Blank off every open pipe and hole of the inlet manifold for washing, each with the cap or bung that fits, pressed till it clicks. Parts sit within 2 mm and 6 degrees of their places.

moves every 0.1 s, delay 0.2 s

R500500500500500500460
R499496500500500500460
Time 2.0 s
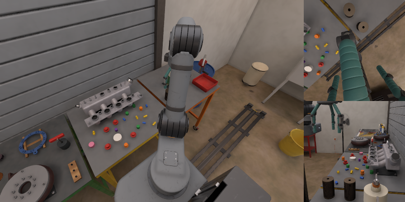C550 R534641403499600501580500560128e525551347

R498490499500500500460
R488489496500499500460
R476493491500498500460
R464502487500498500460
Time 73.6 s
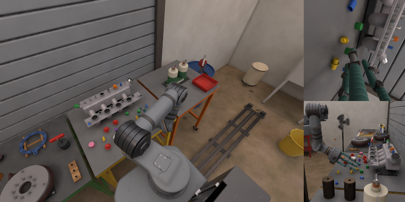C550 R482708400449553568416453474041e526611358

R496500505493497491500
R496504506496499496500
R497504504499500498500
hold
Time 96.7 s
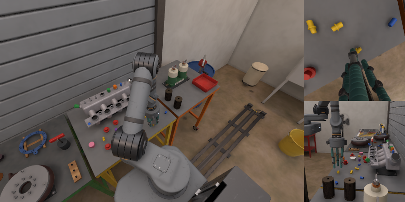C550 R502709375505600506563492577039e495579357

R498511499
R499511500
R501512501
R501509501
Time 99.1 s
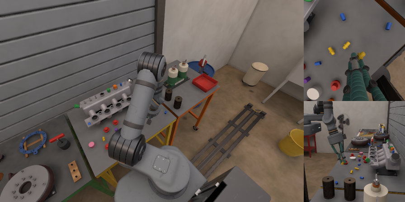C550 R495698386484592535590499544015e502573348

R485485520509516520500
R485486520508515521500
R484486520507514522500
R485486521507513523500
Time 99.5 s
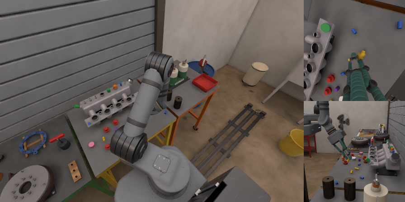C550 R489692394470579553595522521015e508575350

R485487520507512523500
R485487521506511524500
R484487521505510525500
R484487521504509525500
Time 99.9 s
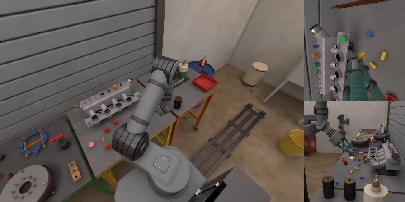C550 R482686404457561567585552507015e514582354

R485488521504509526500
R484489520504507526500
R485490520503506526500
R485491520502505527500
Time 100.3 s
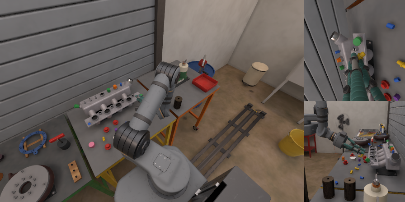C550 R476680413447538576560580502015e517593360

R485492520502504527500
R485494519503503527500
R486498518502501526500
R489505515501500522500
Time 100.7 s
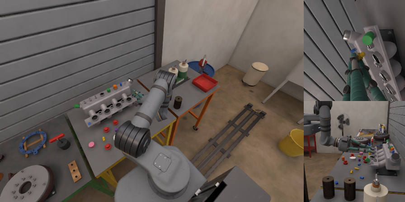C550 R469676422442512580523597503015e514609366

R492511510501500517500
R495515505501500510500
R498515501
R500509500e496508491
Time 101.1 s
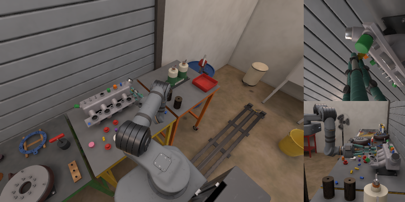C550 R466680426440494580497600505015e511625368

hold
hold
hold
hold
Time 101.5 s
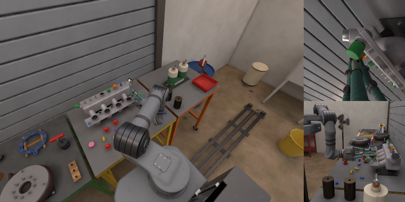C550 R466682426440494580497600505015e510627366

hold
hold
R500502500
R500504500
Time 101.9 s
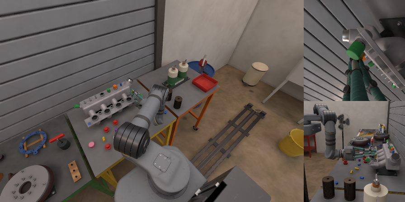C550 R466682426440495580497600505015e510627366

R500505500500500501500
R500506499
R500506499
R500506500
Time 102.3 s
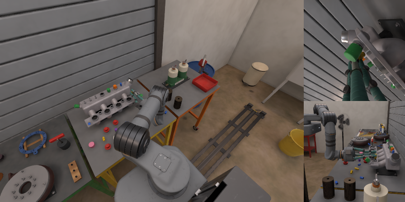C550 R466684426440494580496600505015e510630366

R500505500
R500506500
R500508500
R500508500
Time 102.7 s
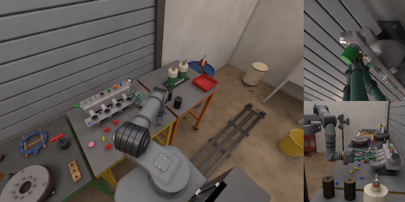C550 R466686426440493580496600506015e509632366

R500509501
R500511501
R500513501
R500514501
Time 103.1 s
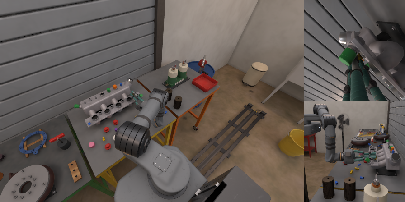C550 R465687427440492579496600507014e509635366

R500514501
R499516501
R499519502
R499502503499500500500
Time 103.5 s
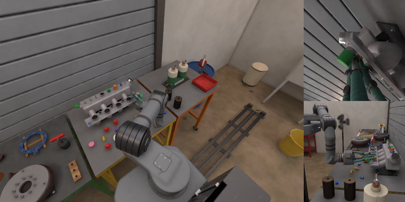C550 R465688427440490579495599510014e509637367

hold
hold
hold
hold
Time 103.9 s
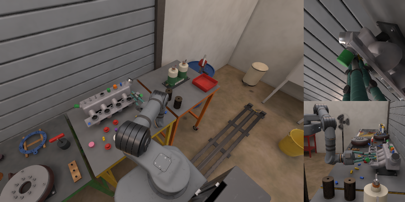C550 R466688426439489579495599509014e510637366

hold
hold
R499501503
hold
hold
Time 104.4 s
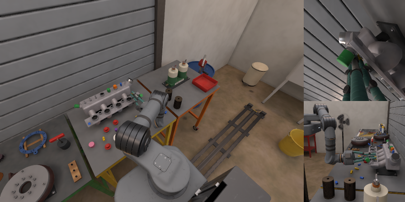C550 R466688426439490579495599509015e510637366

R500501501500500500500
hold
hold
hold
R500500500
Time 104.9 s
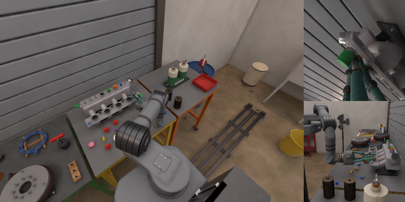C550 R466688426439490579495599509015e510637365

hold
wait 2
R500500501500500500510
R499500502500500500508
hold
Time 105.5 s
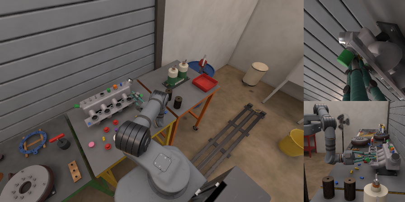C550 R466688426439490579495599509015e510636365

hold
hold
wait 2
R500493500
R500486499499500499500
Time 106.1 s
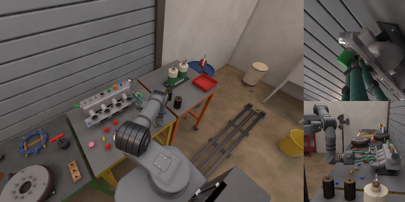C550 R466688426439490579495599509023e510636365

R499479494496498496500
R498477486492496494500
R495484476486493491500
R493493467480490488500
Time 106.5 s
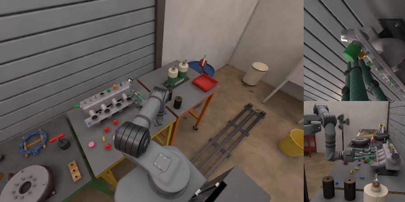C550 R465681424438496578499600504023e512622366

R493500461477489487500
R493504457477490487500
R493506456477492487500
R493508456476495488500
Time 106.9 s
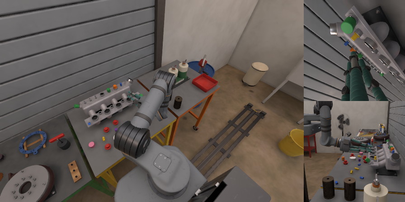C550 R463678410431529567516596475023e515595362

R493509456476497488500e477456481
R495510456477499488500e471461474
R495510456478502487500e464466470
R495511456479504486500e459470467
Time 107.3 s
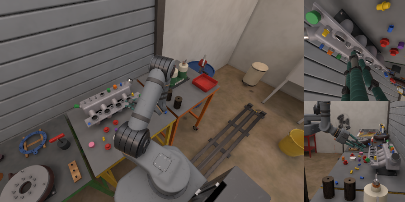C550 R460682391436560547534577446023e505577354

R496511457480505484500e456474465
R497512458482507482500e454479466
R497512459484508481500
R497512458485508479500
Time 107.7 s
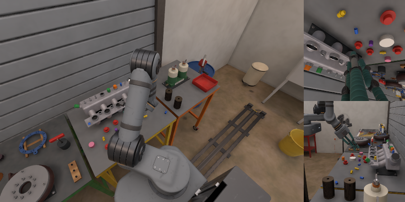C550 R458686372453584529542550424023e487565339

R498514459486509477500
R498514460488508476500
R499515461489507475500
R500517464490506474500
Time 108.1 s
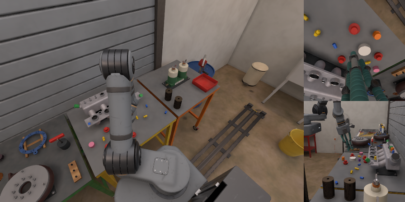C550 R456691353484598513542518411023e467561331

R502520472492504478500
R503520480494502483500
R504518488497501491500
R504514495499501497500
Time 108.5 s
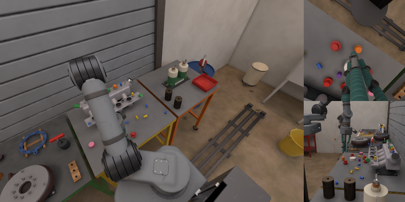C550 R457699339519598499537492407023e447570331

R502508498
hold
hold
hold
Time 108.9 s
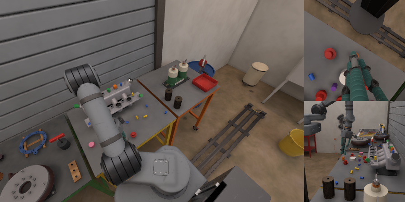C550 R457704337524597496535488407023e445574332

R500500500500500500518
hold
hold
hold
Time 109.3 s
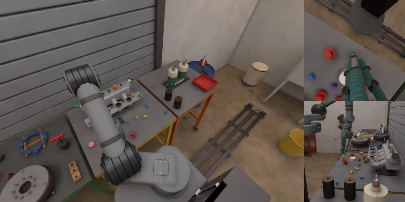C550 R457704337524597496535488407027e445574332

hold
hold
hold
R502505500
R503510500500499500500
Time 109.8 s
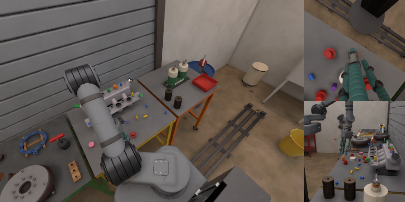C550 R457704337524597496535488407041e445574332

R503511500
R503510499
R503510499
R503510500
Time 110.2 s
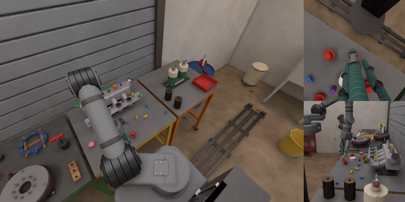C550 R459708337524597496536488407041e445579332

R503507500
R501504500
R500502500
hold
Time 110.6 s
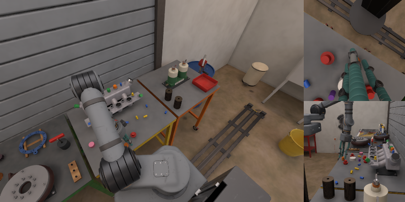C550 R460712337524597496536488407041e446582333

hold
hold
R500500500500500500460
hold
hold
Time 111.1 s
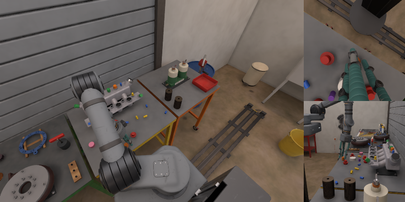C550 R460712337524597497536488407040e446582333

hold
hold
hold
hold
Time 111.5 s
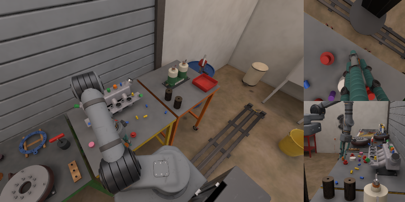C550 R460712337524597497536488407028e446582333

hold
R500497500
R500490500
R499482502500498501500
